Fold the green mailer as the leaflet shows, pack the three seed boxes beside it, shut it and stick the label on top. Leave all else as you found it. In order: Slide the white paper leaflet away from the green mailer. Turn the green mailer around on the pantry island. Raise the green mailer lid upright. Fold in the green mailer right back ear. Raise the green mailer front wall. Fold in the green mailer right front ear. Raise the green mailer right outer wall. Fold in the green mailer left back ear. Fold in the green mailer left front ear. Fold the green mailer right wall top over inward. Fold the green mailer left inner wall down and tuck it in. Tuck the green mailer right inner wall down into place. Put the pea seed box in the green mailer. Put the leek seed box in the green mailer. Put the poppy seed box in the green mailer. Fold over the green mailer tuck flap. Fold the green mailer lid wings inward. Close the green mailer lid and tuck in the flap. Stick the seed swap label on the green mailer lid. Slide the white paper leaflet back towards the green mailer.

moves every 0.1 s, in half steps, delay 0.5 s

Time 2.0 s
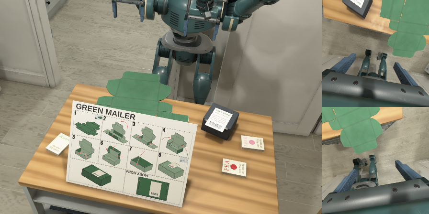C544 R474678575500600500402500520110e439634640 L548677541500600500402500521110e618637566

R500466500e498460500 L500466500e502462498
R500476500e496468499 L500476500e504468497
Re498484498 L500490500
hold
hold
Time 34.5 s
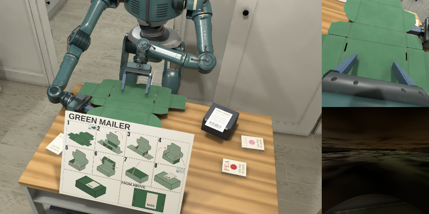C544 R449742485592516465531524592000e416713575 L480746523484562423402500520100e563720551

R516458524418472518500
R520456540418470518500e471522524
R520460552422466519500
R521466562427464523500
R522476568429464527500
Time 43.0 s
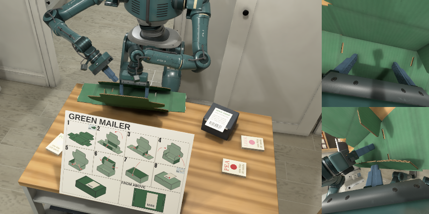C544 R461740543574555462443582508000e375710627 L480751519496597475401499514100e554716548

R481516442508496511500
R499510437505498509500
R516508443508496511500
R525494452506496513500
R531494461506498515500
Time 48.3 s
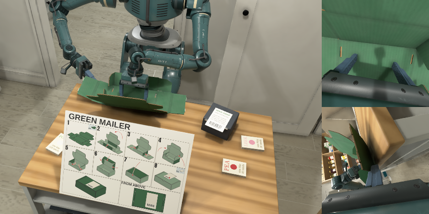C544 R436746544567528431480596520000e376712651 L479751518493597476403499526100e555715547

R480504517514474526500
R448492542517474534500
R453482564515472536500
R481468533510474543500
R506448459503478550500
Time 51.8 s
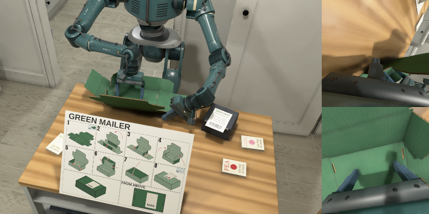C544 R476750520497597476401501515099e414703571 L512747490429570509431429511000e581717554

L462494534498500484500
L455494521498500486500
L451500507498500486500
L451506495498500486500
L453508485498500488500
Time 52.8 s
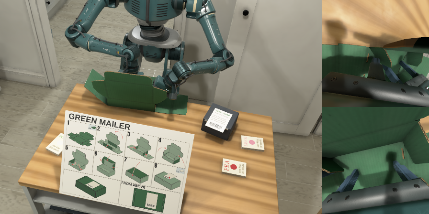C544 R476750520497597475401501515099e414703571 L498747509450587501414450513000e581720555

L586494538501498522500
L604498547500498524500
L610500561495496521500
L601502572492492515500
L577504584493494509500
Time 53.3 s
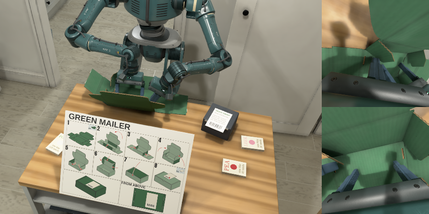C544 R476750520497597475401501515099e414703571 L501746511448585501416448513000e585719557

L554506591497496507500
L510508581
L463510564
L446512516500500502500
L452512461501500506500
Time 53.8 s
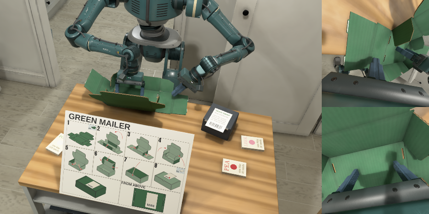C544 R476750520497597475401501515099e414703571 L528746529434575494425435512000e617712585

L462508437504502501500
L471504440505502491500
L462508449504504485500
L461496457502502484500
L457494472502502484500
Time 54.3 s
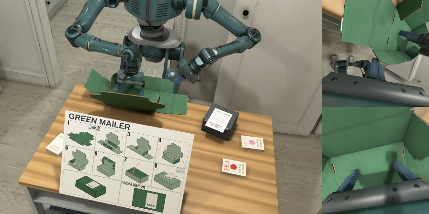C544 R476750520497597475401501515099e414703571 L522747538432572492427432512000e618713589

L451494483502502484500
L451498497502502486500
L453504511502502486500
L461508522502502488500
L466510527503502490500
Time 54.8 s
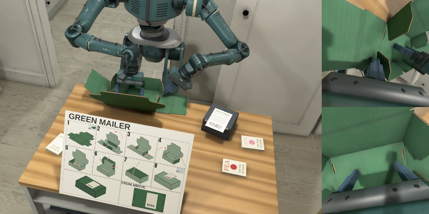C544 R476750520497597475401501515099e414703571 L512746527440580496420441513000e603721573

L479510519501500494500
hold
L511500490501500504500
L527494474499500508500
L542494468500498512500
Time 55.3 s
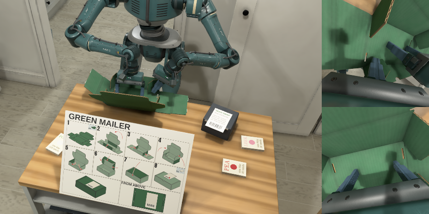C544 R476750520497597475401501515099e414703571 L500747531452587499413452514000e591723564

L553494472500498514500
L560480471499498506500
L562460467499500492500
L543464474500502488500
L518484487
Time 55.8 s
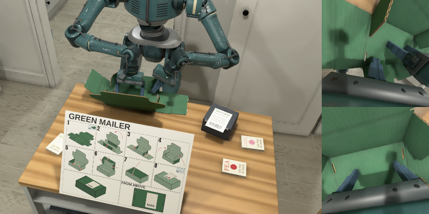C544 R476750520497597475401501515099e414703571 L504746528448585498415448513000e595722566

L503500495
hold
hold
hold
hold
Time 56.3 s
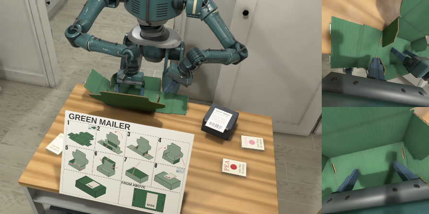C544 R476750520497597475401501515099e414703571 L516739522449586498414450514000e601716566

L499504496
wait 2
L495486495486532486540
L491468491472566472540
L488460488467578468540
L488462490467580468540
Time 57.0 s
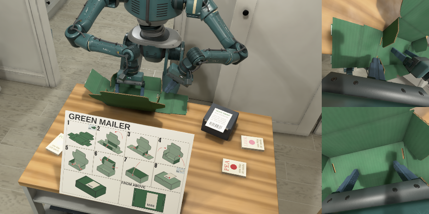C544 R476750520497597475401501515099e414703571 L516739522449586497414450514000e601716566

L490464489467580470540
L488470488470582474540e474450459
L486486490479586483540e485452470
L486502490489588494540e489474483
L487518492498582498540e489494492
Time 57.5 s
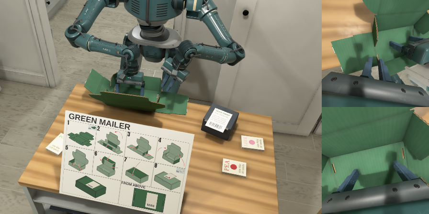C544 R476750520497597475401501515099e414703571 L514732521469595498429478567027e592709555

L489528494500568500540
L491532495500540500538
L495532497500514500500
L500522498
L502510498
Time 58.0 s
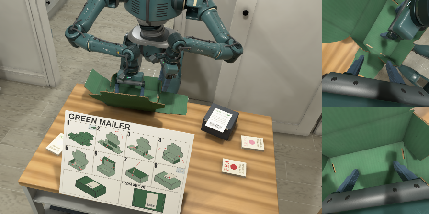C544 R476750520497597475401501515099e414703571 L510729519479598500497500600072e587701547

hold
hold
R500526502502500502460 L498518498504500499460
R500526502502500502460 L494524499504500499460
R498528502504500501460 L488528502504500499460
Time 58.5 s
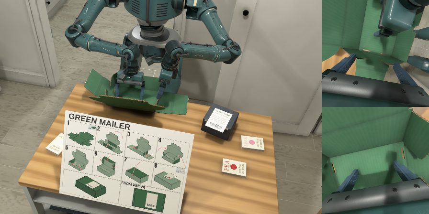C544 R476750520497597475401501515099e414703571 L509733518479598502516501599110e586702548

R498528500504500501465 L486528500504500499460
R496528501 L484530500506500499460
L484530500504500497460
L482528501504500497460
L484526500504498499470
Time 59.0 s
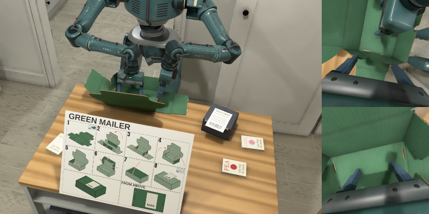C544 R477750520497597475401501515077e414703571 L508734518478598501516502599085e586703548

L488524500502498500500
L490522497
L492522497
L497526496
L501528496
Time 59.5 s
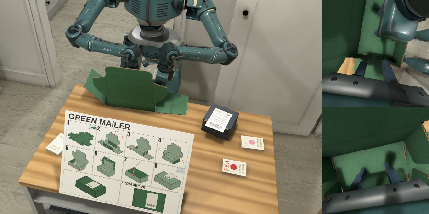C544 R477750520497597475401501515052e414704571 L504737519479598503516500599030e582704547

R494520501 L501528496
R490492501
R486458504506500497500
R487426522508504469500e443482523
R485420547511506438500 L502526498502498498500
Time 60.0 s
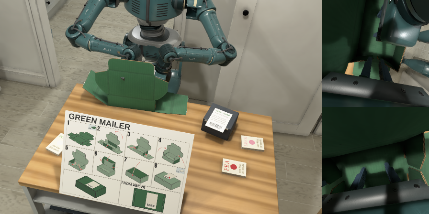C544 R477750520497597475401501515052e414703571 L502739519478598503516501599021e581705547

R477428562509508422500 L502526498509498495500
R472436569502510419500 L500526498515498494500
R466450572496512420500 L500526500520498495500
R460468571490514421500 L500526500520500495500
R452494558490518431500e423504675 L502528502517500493500
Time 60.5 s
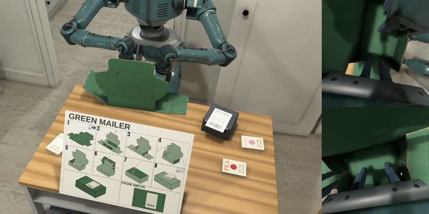C544 R474737526518596480404522517050e403702577 L502739519478597503516501599020e581705547

R446512544493522440500 L502528502515498494500
R444526532493526451500 L502528502516498496500
R444540520493530465500
R445550512492530475500
R444554506491530479500 L505530503505500495500
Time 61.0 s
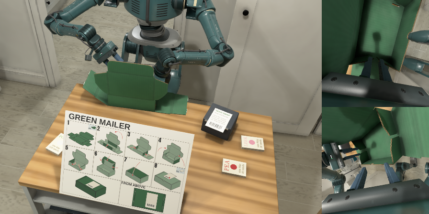C544 R464726545574560470445580523050e377710617 L502739519480597516516488598020e577704545

R444558504488532484500
R446562506484534486500
R444566506478536489500
R438572505473538492500
R442568506473536496500
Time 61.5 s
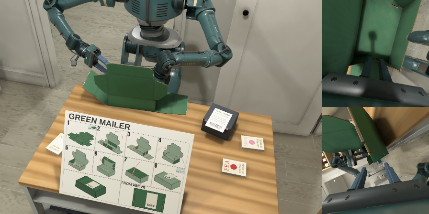C544 R449736551578530446481595525050e373706646 L502738519480596520516483597020e576704545

R468540505484522498500
hold
hold
hold
hold
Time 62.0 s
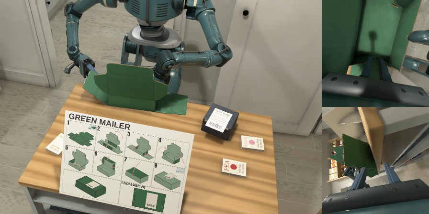C544 R432753552557508418496600507050e398729670 L502738519480596520516483597020e576704545

hold
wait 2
R509500464500494500500
R519494435502488502500
R523470448511484506500
R529444480518484514500
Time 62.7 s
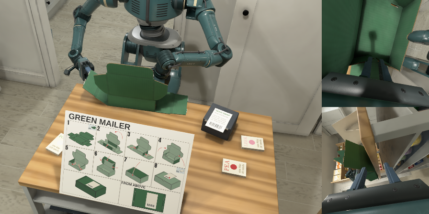C544 R431754553554506416497600505050e402731671 L502738519480596520516484597020e576704545

R537432491516478514500
R542436484511470508500e426426426
R542446468507460505500e461466411
R546454455503454504500e491502398
R554464454505452509500
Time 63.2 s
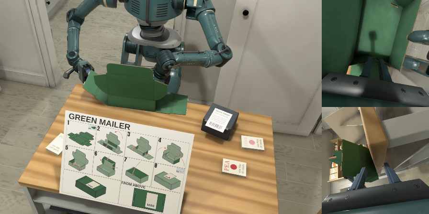C544 R437747543563514423491599511050e387725658 L502738519480596520516483597020e576704545

R559474459511452521500
R556488468521458545500e520492374
R545502475527468571500e530480370
R529516478527480585500e533460368
R517526477523486590500
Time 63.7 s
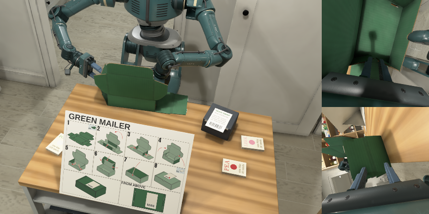C544 R449733536585525453478597512050e378717632 L502738519481596520516483597020e576704545

R506530473512492593500
R501528465497496593500
R494528456476502586500
R488528447454504573500
R485528436434504548500
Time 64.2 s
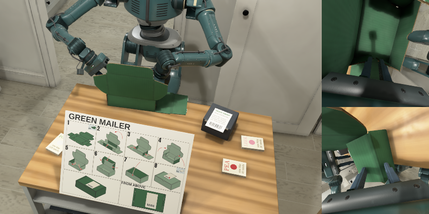C544 R460735530559580486422560518050e386709597 L502738519481596519516484597020e576704545

R484526434423500523500
R490518457445498508500e483518523
R498508484478498501500e491504509
Re497504505
hold
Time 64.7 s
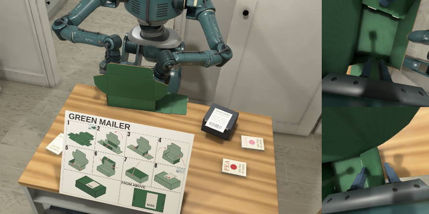C544 R458741518493590458401500516051e398701580 L502738519480596519516484597020e576704545

hold
R496510499502500502495
R490516499
R488518500
R488516500500500500495
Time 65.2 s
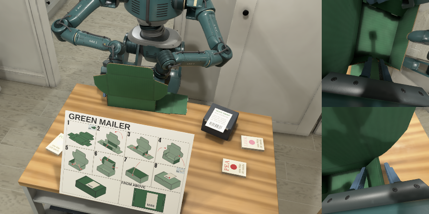C544 R457743513490577436401500515051e396704583 L502738519480596519516484597020e576704545

hold
R498506498502500500495
hold
R499502496500500500495
hold
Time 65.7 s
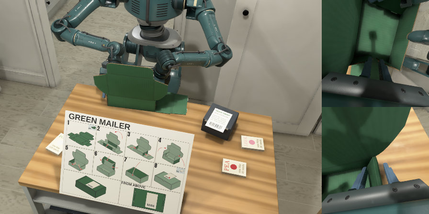C544 R455745513490577436401500515041e395705584 L502738519480596519516484597020e576704545

R497500496500500502495
L503530504
R497500496500500500495
hold
R497500496500500500495
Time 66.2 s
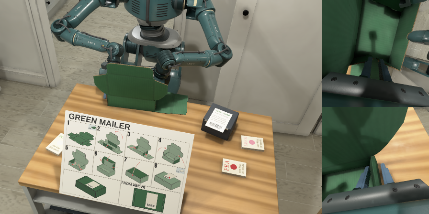C544 R455745513491577436401500515031e394705585 L502738519480596519516484597020e576704545

hold
R495500497500500502495
R496498499
R497496496500500500495
hold
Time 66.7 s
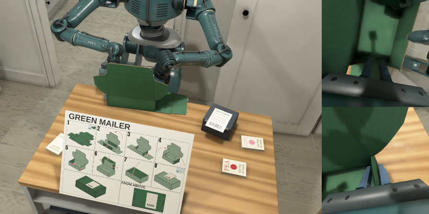C544 R455745513491577436401500514017e394705585 L502738519480596519516484597020e576704545

R499496496500502502497
hold
R501500496500500500497 L503530504
hold
R502500498500500500497
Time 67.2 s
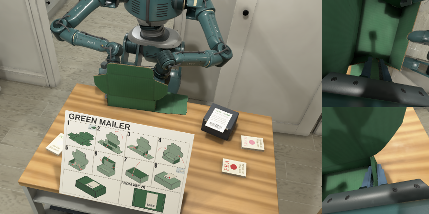C544 R454745513491577437401500514011e394705585 L502738519480596519516484597020e576704545

hold
L503528504504500497530
R502508498 L503498504488498498500
R502516498 L504462501470498500500
R497516505500506502500 L508456497472498502500
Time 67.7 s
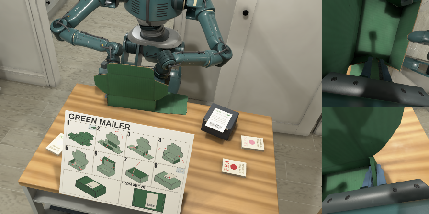C544 R454745513491577437401500515009e394705585 L502738519480596519516484597020e576704545

R496514511500512502500
R496524511502510502500 L500496500
R497536507
R497546507
R497554507
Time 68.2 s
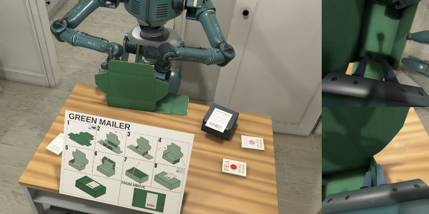C544 R454745513490577436401500516009e395705585 L502732519479598504515499599050e580702545

R497560507
R497560507
R497560507
hold
hold
